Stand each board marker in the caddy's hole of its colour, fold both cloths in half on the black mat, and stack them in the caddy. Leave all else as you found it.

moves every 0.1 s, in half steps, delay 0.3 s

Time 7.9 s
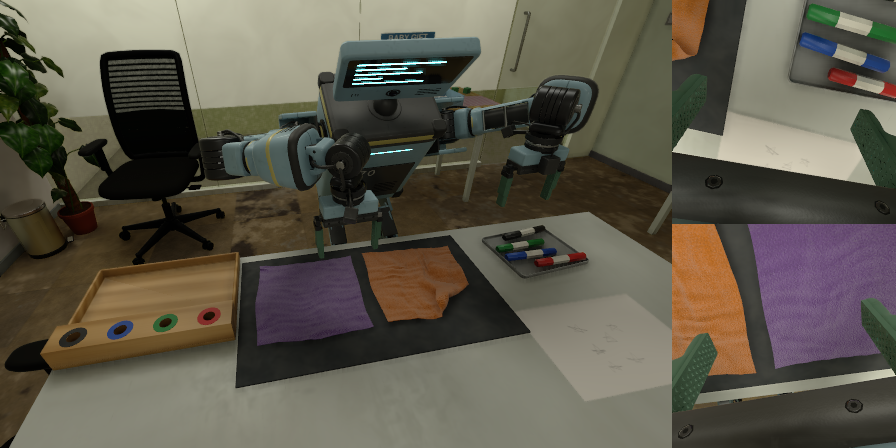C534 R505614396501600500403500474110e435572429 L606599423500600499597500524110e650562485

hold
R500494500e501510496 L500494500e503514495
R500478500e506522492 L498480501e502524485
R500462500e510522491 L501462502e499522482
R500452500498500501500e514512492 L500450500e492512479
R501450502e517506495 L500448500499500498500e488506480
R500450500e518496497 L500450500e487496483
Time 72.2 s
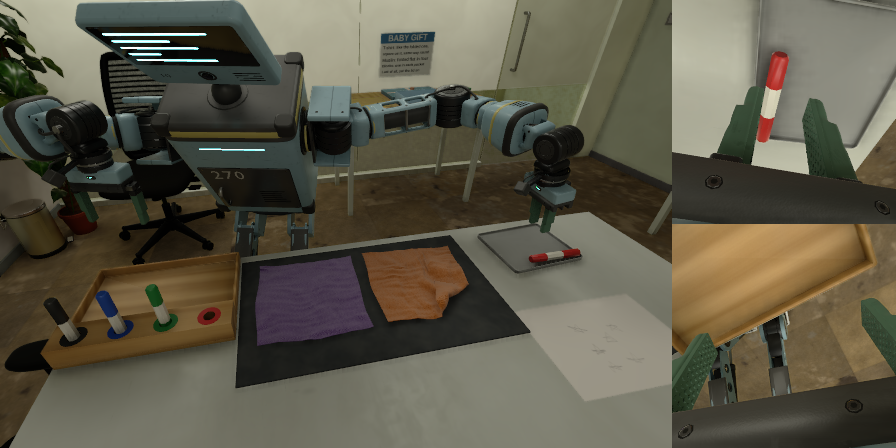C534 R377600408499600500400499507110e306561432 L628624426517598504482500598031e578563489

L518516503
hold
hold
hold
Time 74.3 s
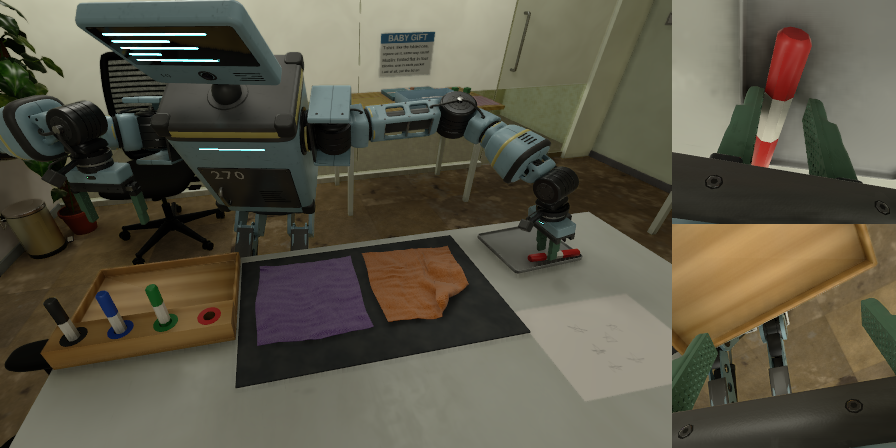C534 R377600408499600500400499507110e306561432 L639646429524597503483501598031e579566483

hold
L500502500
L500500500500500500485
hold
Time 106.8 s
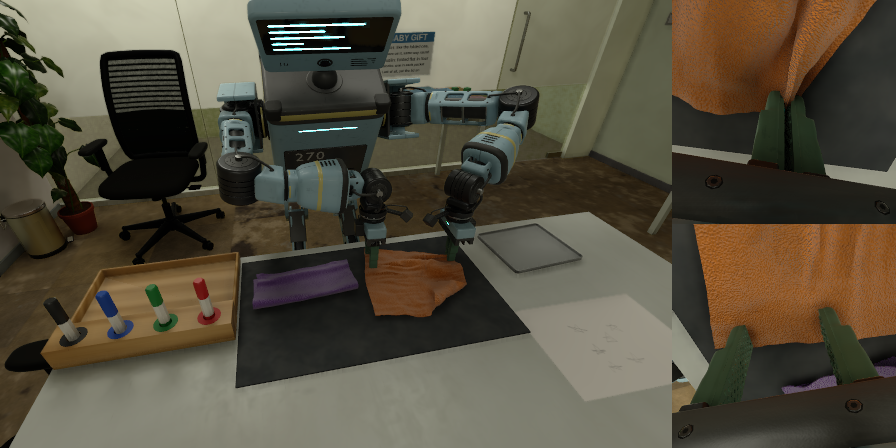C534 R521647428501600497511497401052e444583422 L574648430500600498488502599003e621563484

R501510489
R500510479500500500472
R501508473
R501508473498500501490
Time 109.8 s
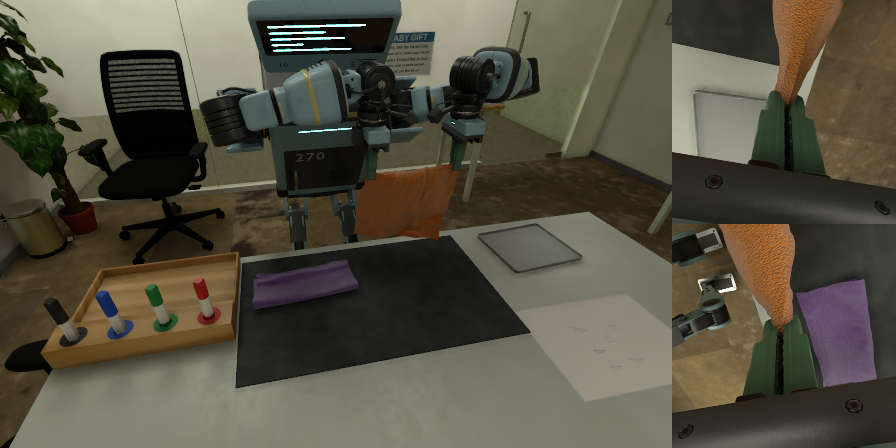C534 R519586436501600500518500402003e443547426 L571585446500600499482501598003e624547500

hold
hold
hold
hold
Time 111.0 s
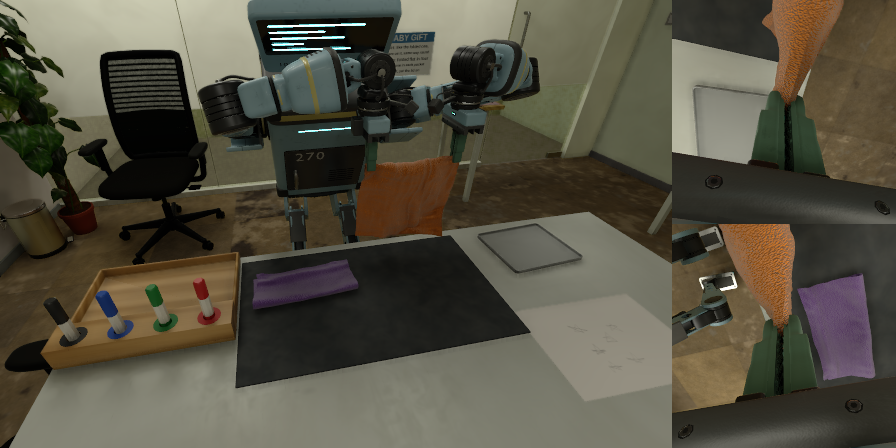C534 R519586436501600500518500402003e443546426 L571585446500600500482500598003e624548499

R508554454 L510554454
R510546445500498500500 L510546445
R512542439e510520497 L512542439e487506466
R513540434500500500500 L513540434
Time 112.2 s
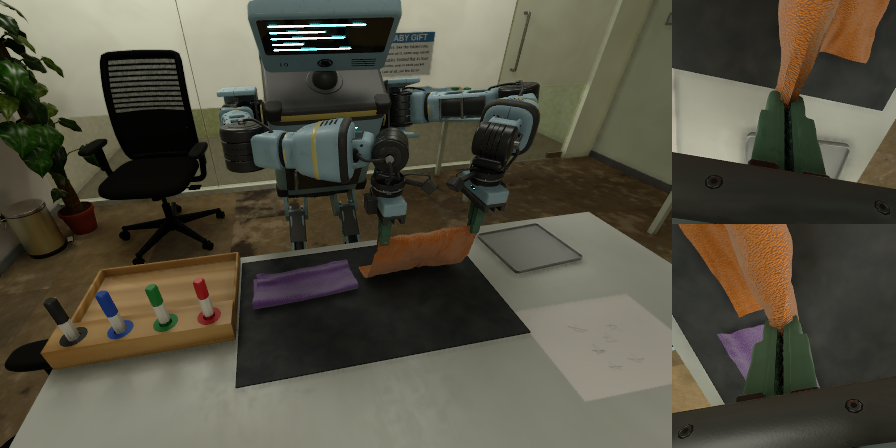C534 R525618401500600501518501402003e451566424 L577617411500600500481500598003e616559478

R504530484e513510503 L503530482
R502514491 L502512491
L499504498
hold
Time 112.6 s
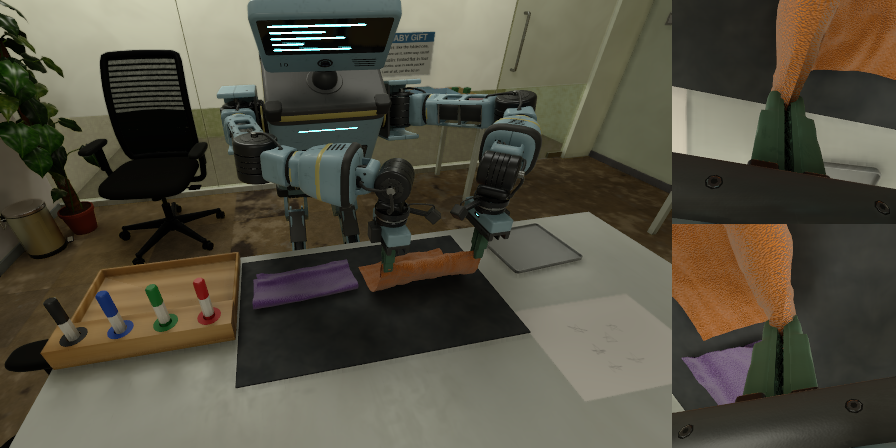C534 R527628395500600501518500402003e455571425 L579627405500600500481500598003e614563474

hold
hold
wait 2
R499498502
hold
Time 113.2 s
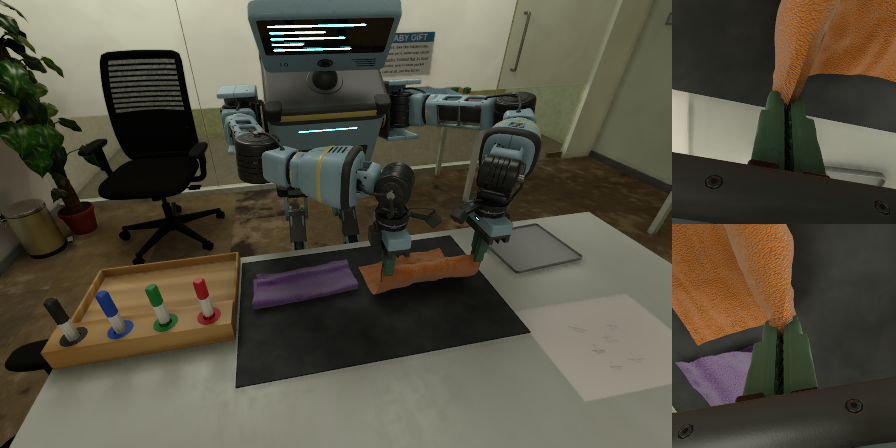C534 R527628394501600500518500402003e455571425 L579628405500600500481500598003e613563473

hold
hold
R497506505500496500500 L495504514500496500500
R494512514500494500500 L489510528500494500500
R487518522498490501500 L483518544500490500500
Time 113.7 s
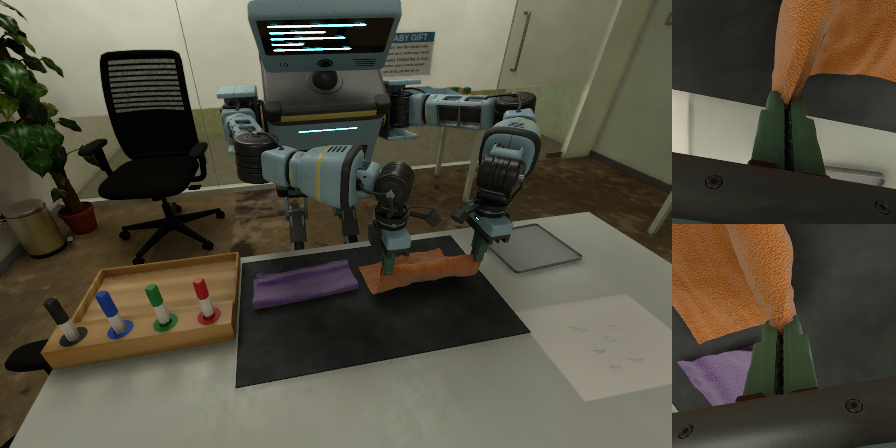C534 R527628395501600500518500402003e455571425 L579628405500600500481500598003e614563473

R485522527498488501500 L477522554498486499500e522500527
R485524529498486501500 L475524561498486499500e520500528
R486524531498486499500 L477524560498488501500e520504528
R486526531499490498500 L480526555498490501500
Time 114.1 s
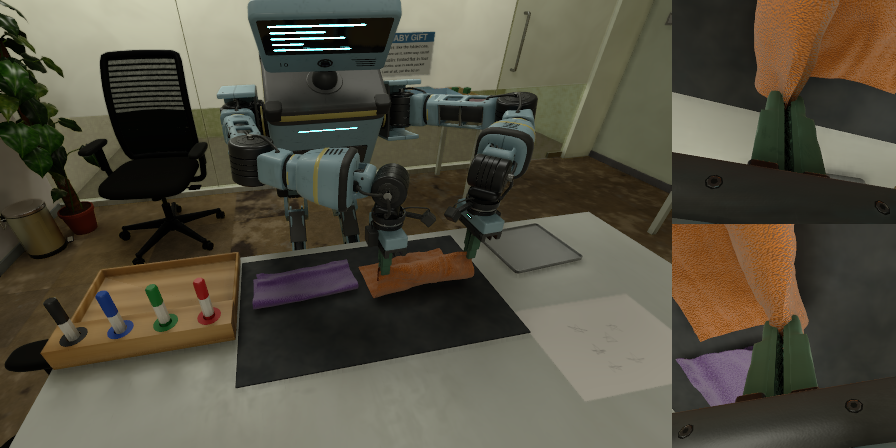C534 R524632399501600499525499403003e450572423 L575631413501600499474501597003e617564478

R486528533500494500500 L482528547500494500500
R488530532 L484530540
R490532530 L488532532
R493530519 L495530518500498500500
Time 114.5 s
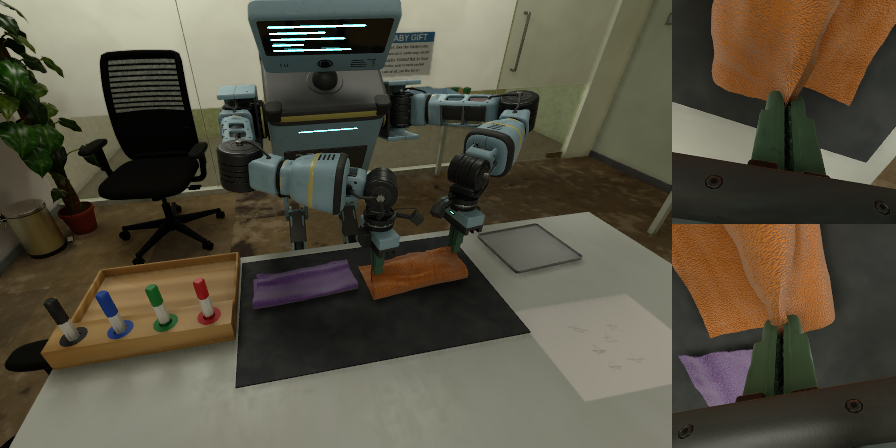C534 R521637406501600498532498405003e445575421 L571637425501600497468503595003e621566483

R497530505e498508501 L499528504
R502528493 L501526496
R504526491 L502526491
R502522493 L504522493
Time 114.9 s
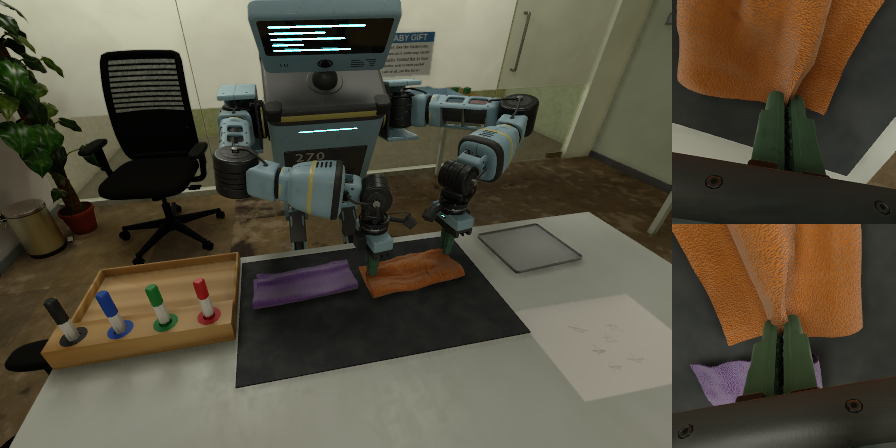C534 R520644410501600498532498405003e443578421 L569643429501600498467503594003e621569484

R501516496500500500513 L503516495500500500511
R495514512 L498508509
R490504525500500500529 L493502521500500500526
R486504533 L490504530e505498509
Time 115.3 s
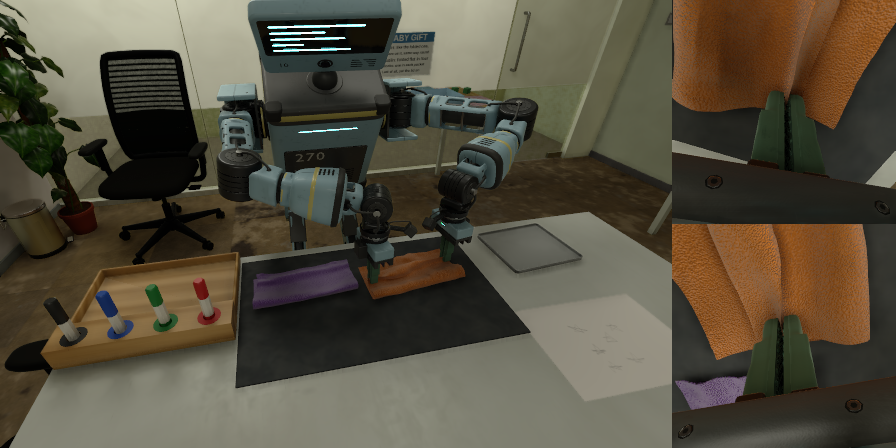C534 R520648408501600498532498405008e444580422 L570648428501600498467502594005e621571483

R488504532500500500522 L491504527500500500516e505496509
R492504523 L493504521e504498507
R495506512
R497504505 L500504506
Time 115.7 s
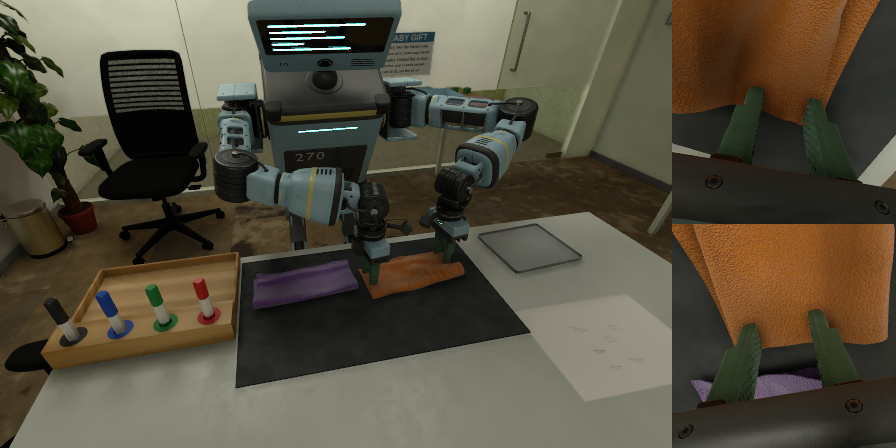C534 R518648414502600498532497405051e441580421 L568648432501600497467503594044e622570485

hold
hold
hold
R499496502 L501496502
R500484500501500502492 L501484502
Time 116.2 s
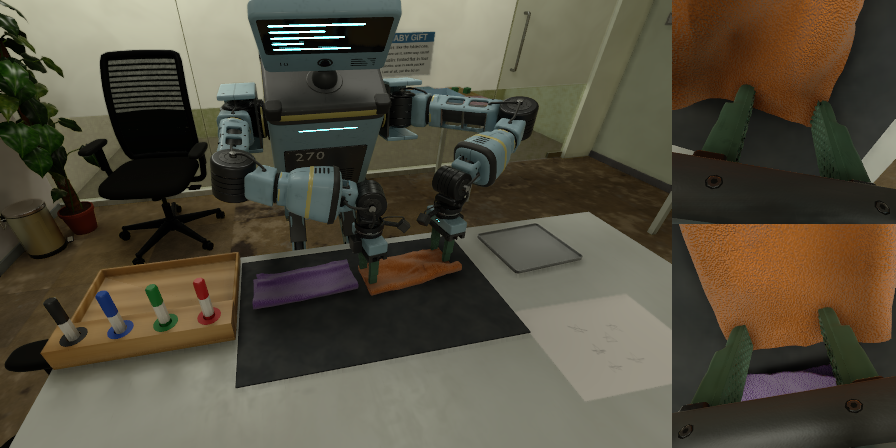C534 R518648415502600498532497405051e441580421 L568648434501600497467503594044e622570485

R502464493 L503464495
R506448486502498499500 L506448484502500501500
R510440470504498501500 L512442468505500503500
R514442453507498502500 L518444452507498502500
R518456437509498504500 L523456440509498502500e481480468
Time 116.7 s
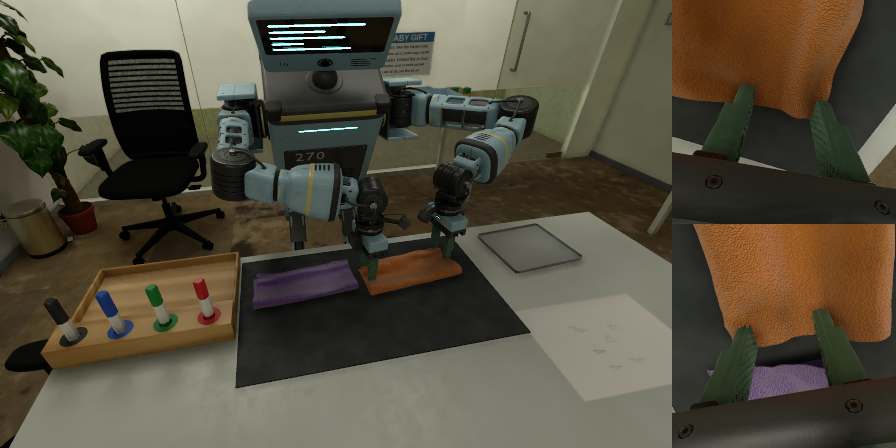C534 R518643414501600498532498405043e441577421 L568642433501600498467502594044e622568486

R521472432511498503500 L526472435511498503500e475484461
R518486445509498504500 L523486446509498504500
R513492463 L515494465507498502500
R505498482 L506498484
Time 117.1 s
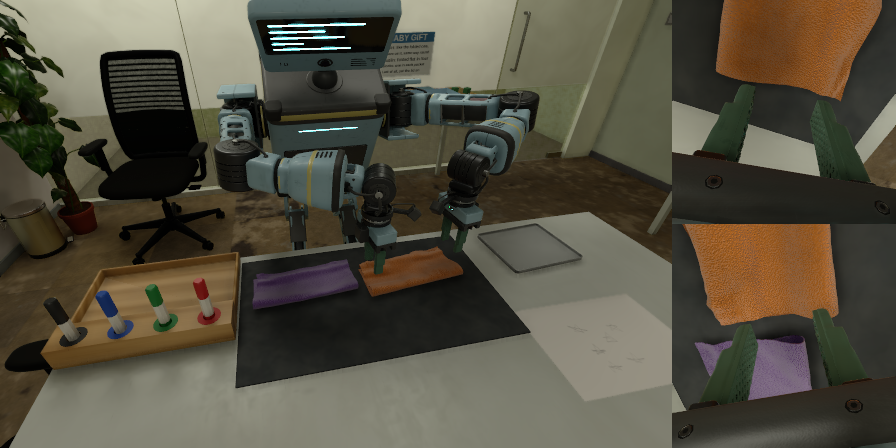C534 R521632403499600504534504406043e449573423 L572632422499600504466496594044e618564480

R500500494500500500500
hold
hold
hold
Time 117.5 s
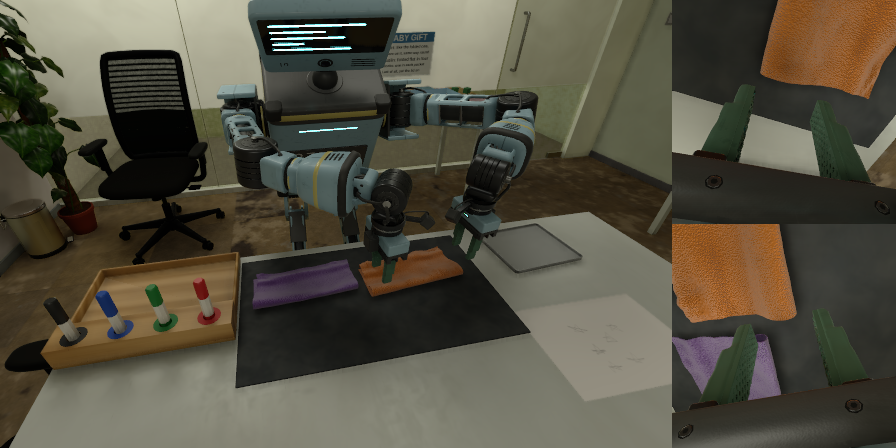C534 R524631397498600508535508407043e454573424 L575630416497600508465491593044e616564477

hold
R501512502500502500500 L500512500500502500500
R501526504 L498526499
R500542506500504500500 L496542499500504500500
R500550508500504500500e500518500 L494550500500504500500
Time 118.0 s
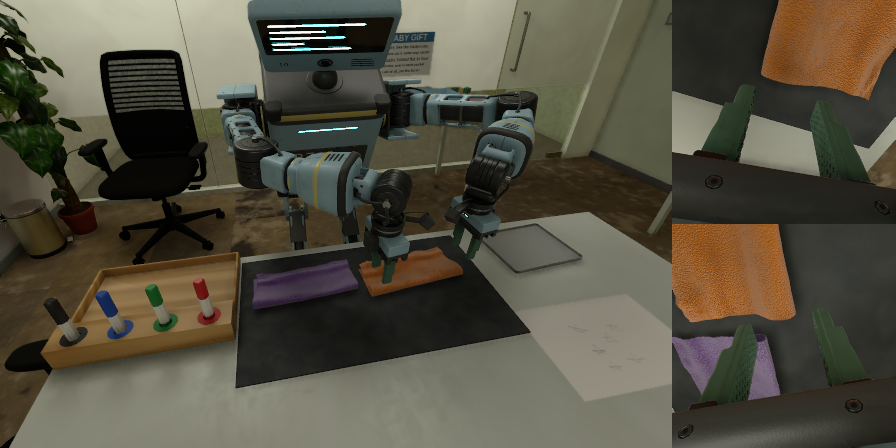C534 R524631397498600508535508407043e454574424 L575630416497600508465492593044e616564477

R499552511500504500500 L494552500500504500500
R501546510 L496548499500504500500
R499538504500502500500 L498538499
R501528502 L500528500
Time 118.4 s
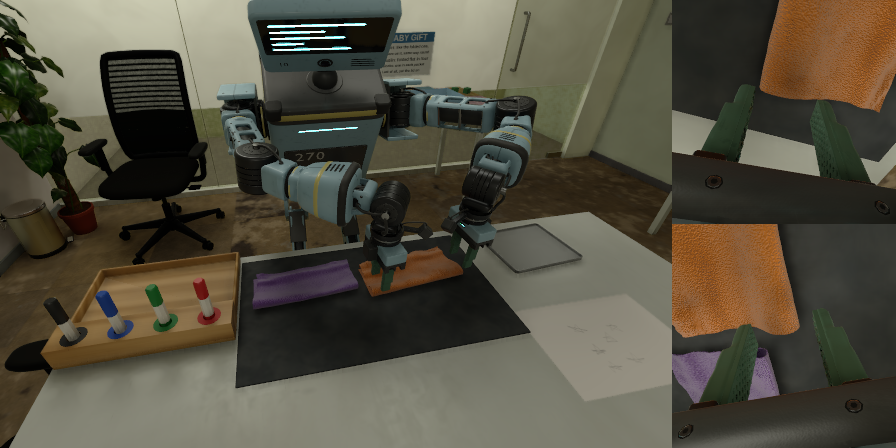C534 R524640398498600508532508406043e454578425 L574640415498600508467492594044e615569475

R500518500 L500518500
R501512502500500500486 L499512502500500500486
R498506507502500501500 L498506507502500501500e500496500
R497504511504500501474 L495506514505500503478
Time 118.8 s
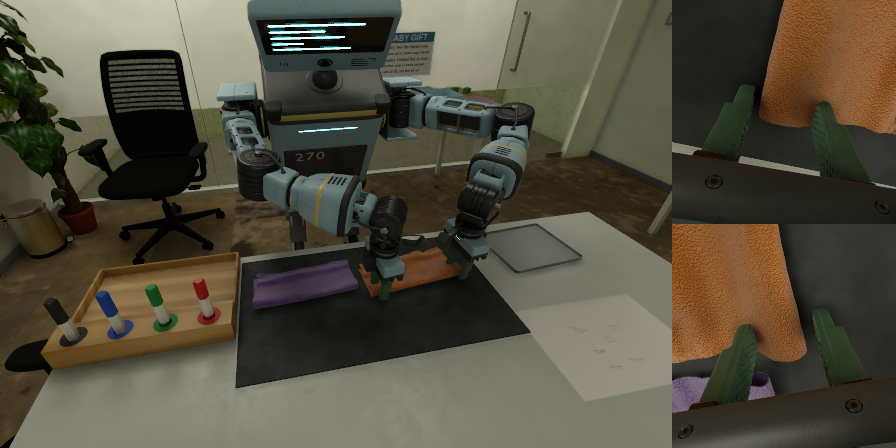C534 R524648399498600508531508405043e454582425 L573647415498600508469492595044e615572474

R494502516507500502500 L495506518507500502500
R495502518507500502492 L495504520509500502492
R495504518507500502492 L495506520509500502492
R494504514507500502495 L495506518509500502495
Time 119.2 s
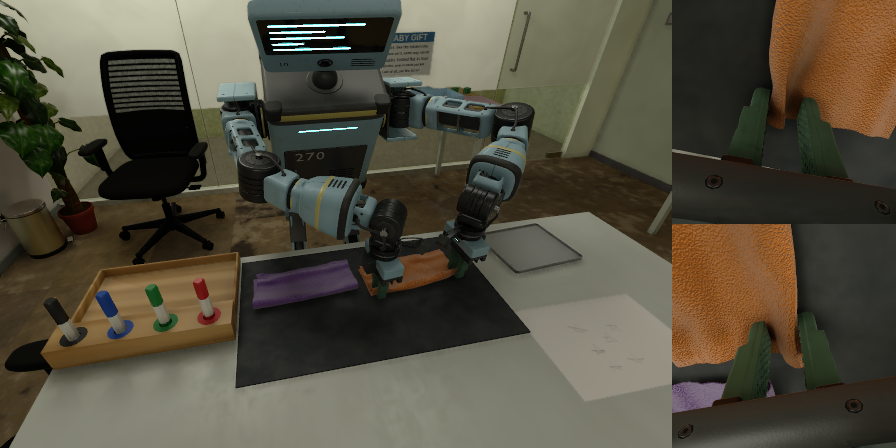C534 R523649400498600510531510405016e454583425 L573648416497600509469491595017e615571474

R497504511505500503500 L496506516507500502495
R498506509 L496512516
R499506504502500501500
hold
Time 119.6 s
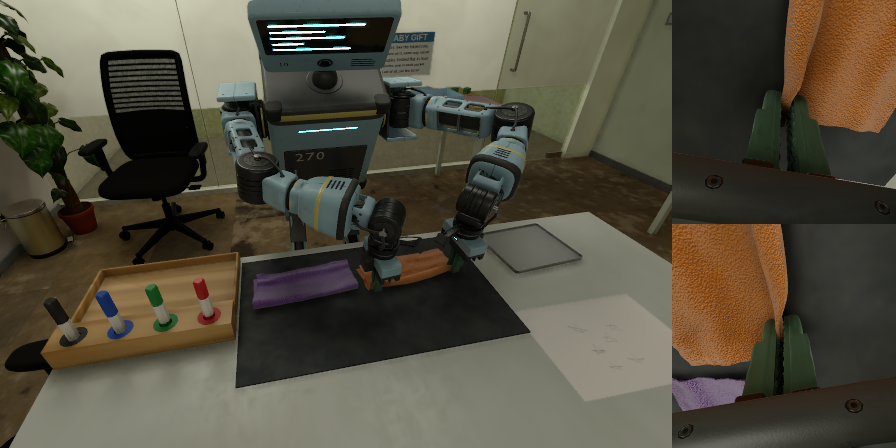C534 R522648403496599514531514406002e453583425 L571647419495599513469486594003e615571474

R499504502 L505514509
hold
hold
hold
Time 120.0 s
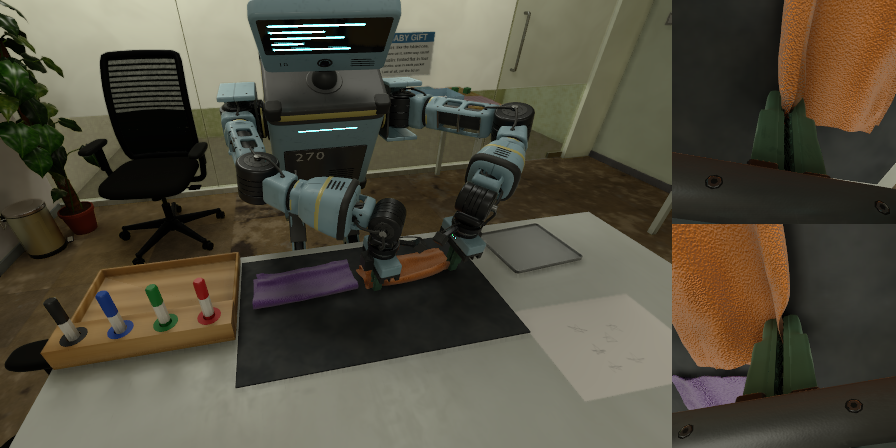C534 R522649404496599515530515406002e453583425 L571647419495599513469486594003e615571474

R498498501 L505508509
R499490502 L505498509
R498472507500500500500 L503482512501500498500
R497454511496500499500 L497460513497500497500
R493438519491500496500e469456486 L493438519491500496500
R489432528488500495500 L491428527488500495500
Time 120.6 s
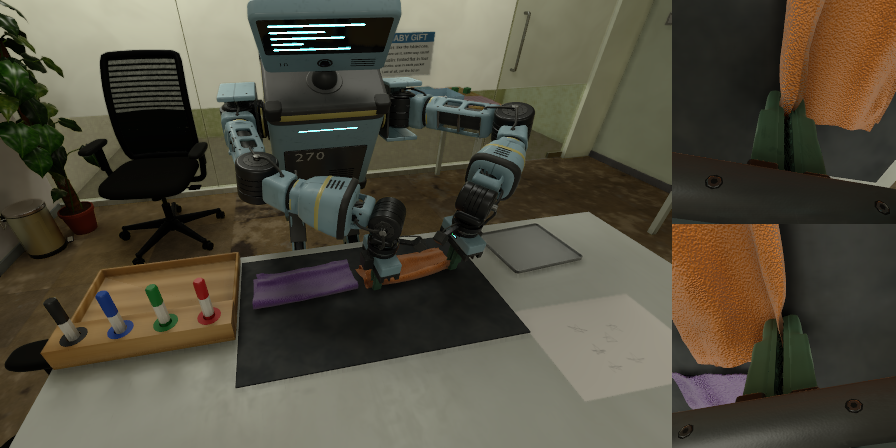C534 R522647405495599515531516406002e452582424 L571646421495599514469485594003e616571475

R486426533486500495500 L486426533486500495500
R482424534487500497500 L480424532486502495500e512460530
R467428530489502497500 L468428527491502496500e502458514
R449434526493502498500 L450432522493502498500e491462496
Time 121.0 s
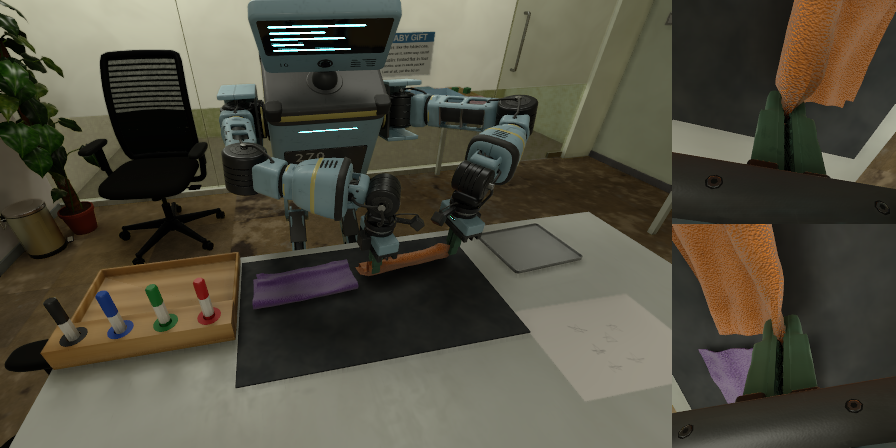C534 R520634409498600507531508405002e444573421 L570633425498600507469493595003e620565482

R428448524498504499500 L430446517498504499500e476468473
R413462524500504500500 L414462513500504500500e466472458
R403480523502504501500 L404482514500504500500e454480444
R401492523502504501500 L400492513500504500500e447470444
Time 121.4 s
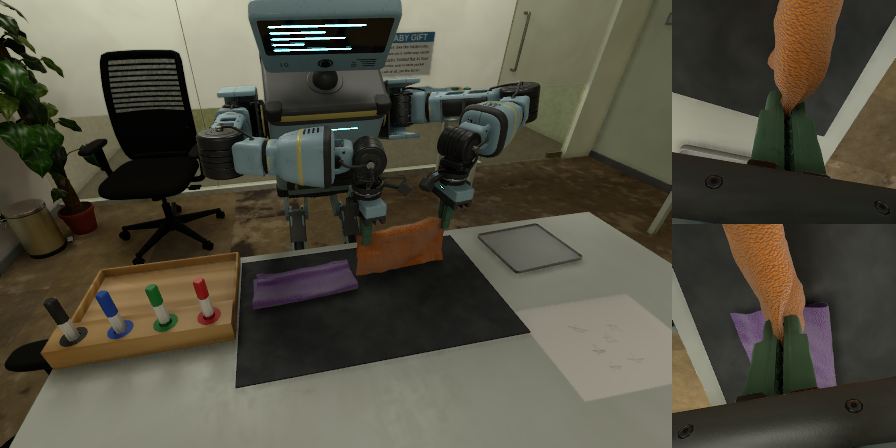C534 R512619416500600500530500405002e431564420 L562618431500600500470500595003e618556482

R413500522502504499500 L412498512501506502500e435426460
R430502517500504500500 L430500511e428392480
R438500515 L442498510500502500500e423392490
R428500518501504502500 L432498510500502500500e406400489
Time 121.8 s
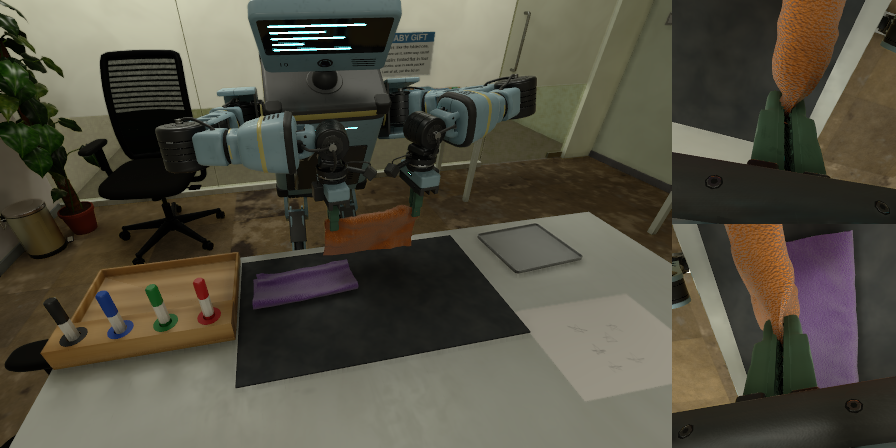C534 R491615420501600500527500404002e411563421 L541614434500600500473500596003e606547471

R410502521 L414500511501504502500e385408488
R399500524500504500500 L400498513500506500500e375422489
R395500525500506500500 L397498516500506500500e377442490
R399500526500506500500 L401498517e386460494
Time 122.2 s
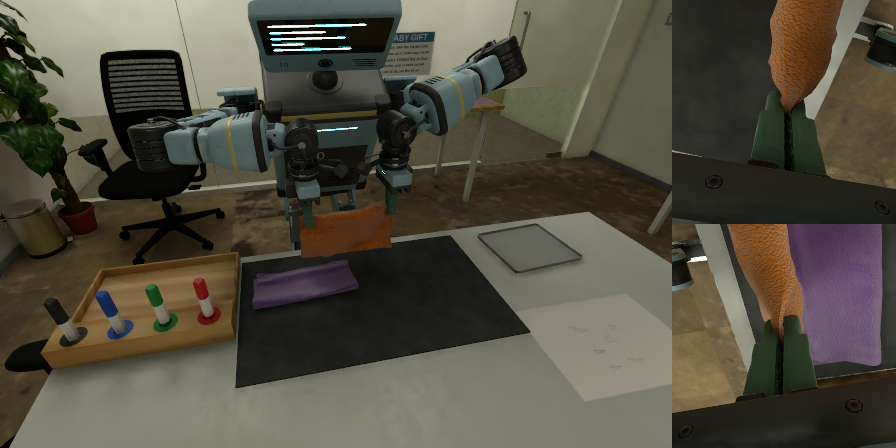C534 R476615424500600500524500403002e395563425 L527614437500600500475500597003e586525468

R405500524 L406500513501504502500e399476495
R422500519502504501500 L422500511501506502500e424490494
R445500513 L446500507e451498495
R471500508501502502500 L471500502
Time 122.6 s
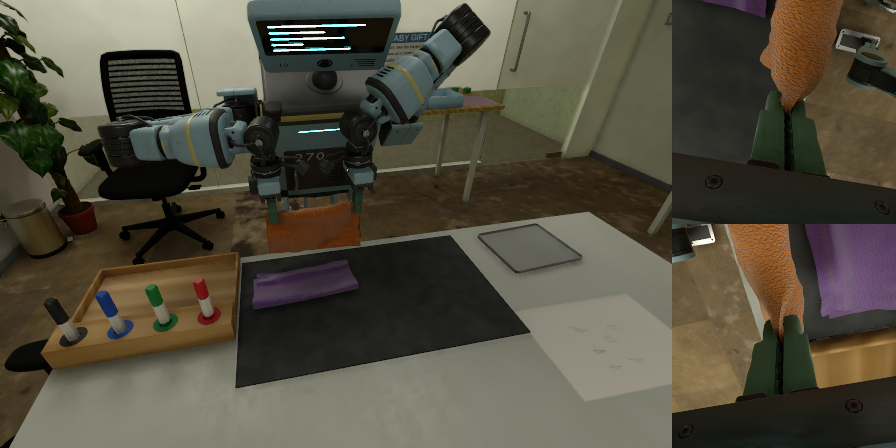C534 R454615429501600500521500402002e374565438 L505614440501600500478500598003e560516466

R490500503 L490500501
hold
hold
hold
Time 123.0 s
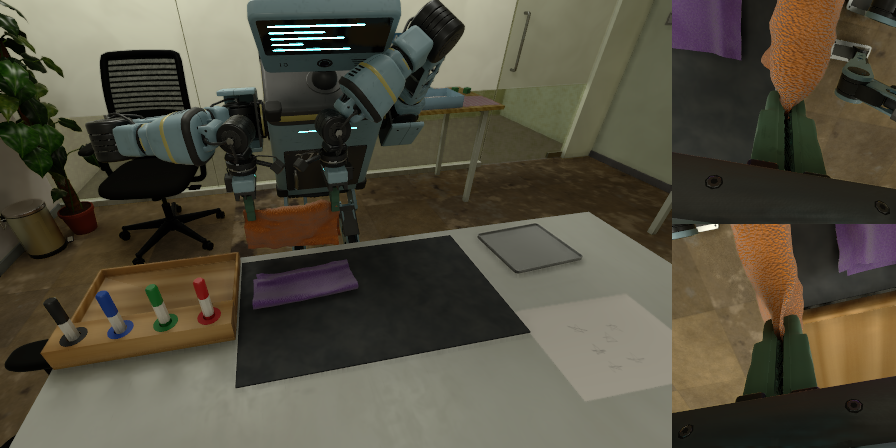C534 R443615432500600501519500402002e367566444 L495614441500600501481500598003e553515466

hold
hold
hold
hold
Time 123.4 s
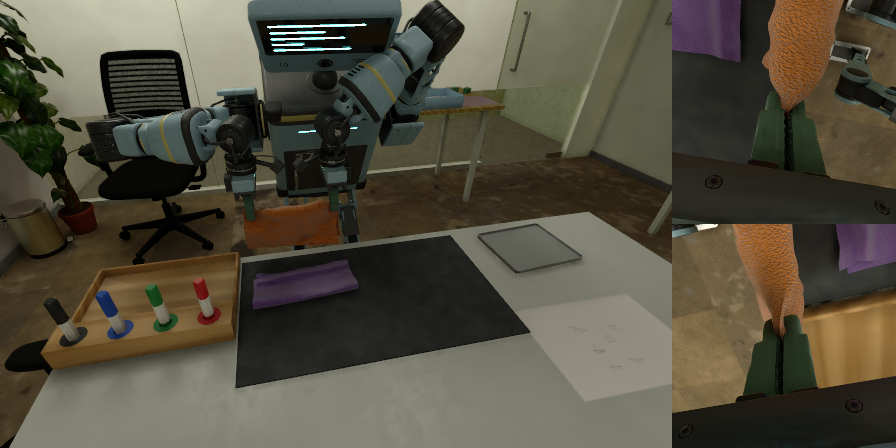C534 R444615432500600501519500402002e367566443 L495614441500600501481499598003e554515466

hold
B500499500
B500497500
B500493500
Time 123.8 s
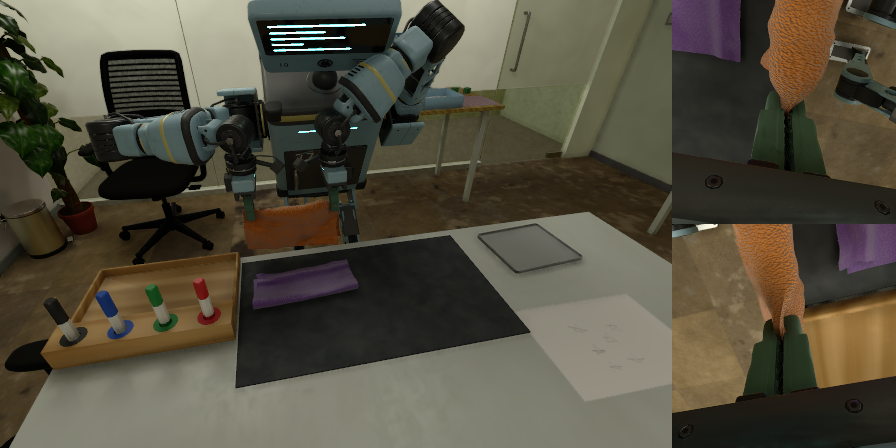C534 R444615432500600501519500402002e367566443 L495614441500600501481499598003e554515466

R498500499 B500489500
B500485500
B500482500
B500478500
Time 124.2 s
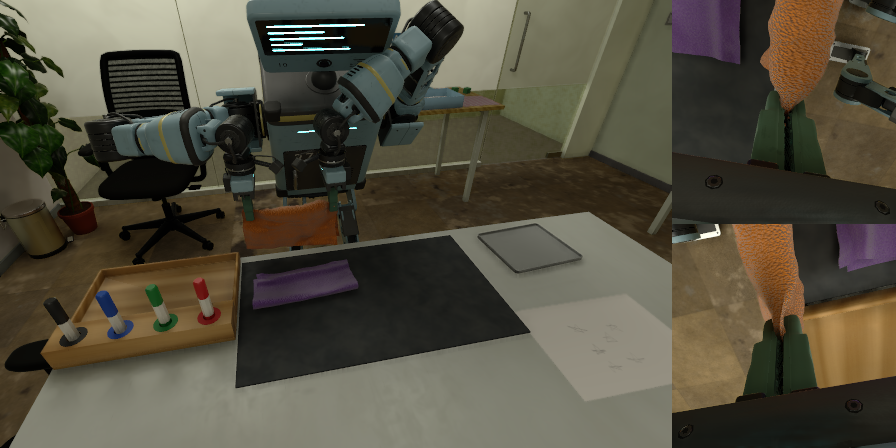C534 R442615431500600500519500402002e364566443 L493614441500600501481499598003e551515465

B500475500
B500472500
B500470500
B500467500
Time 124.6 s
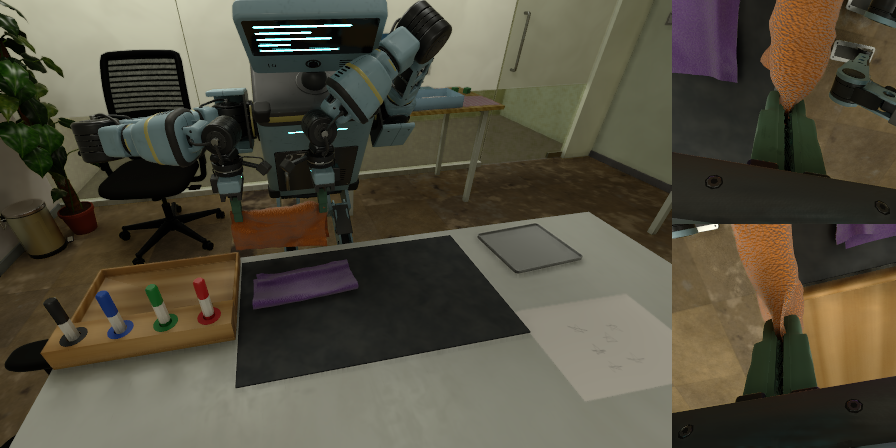C534 R434615430500600500519500402002e355566441 L485614440500600501481499598003e542515464

B500465500
B500464500
B500463501
B500462501
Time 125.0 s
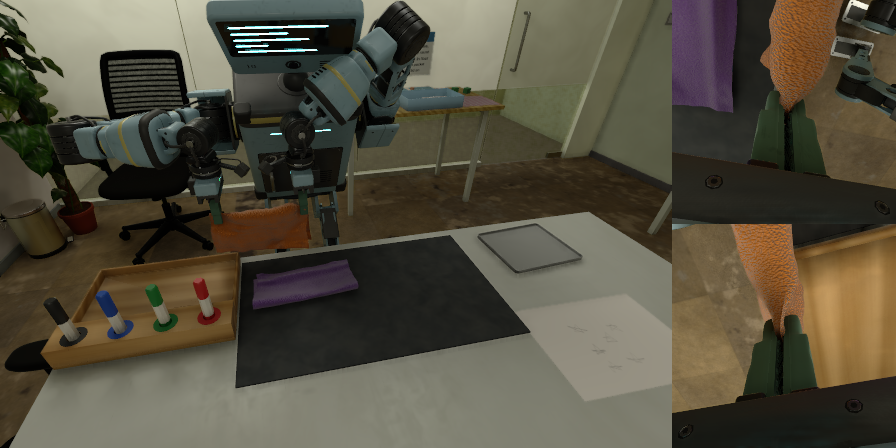C534 R420615427500600500519500402002e342566439 L472614437500600501481499598003e528515461

B500461500
B500461500
B501461500
B501462500
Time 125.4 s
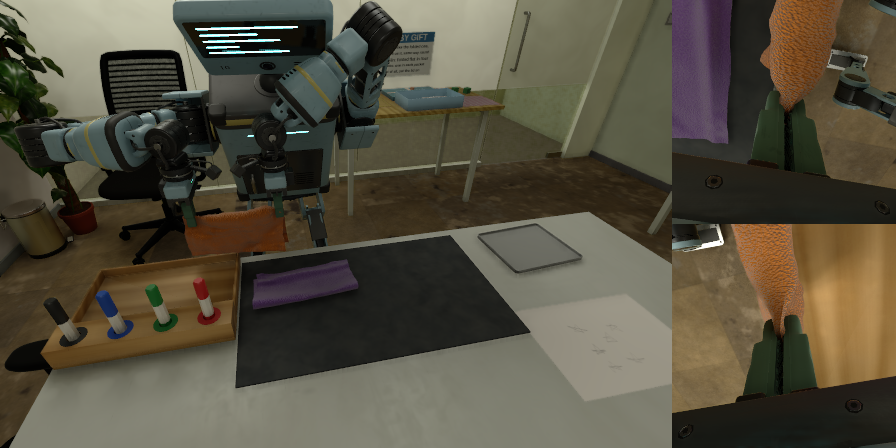C534 R405615424500600501519500402002e326566436 L456614434500600501480499598003e512515458

B500463500
B500465500
B500466500
B500468500
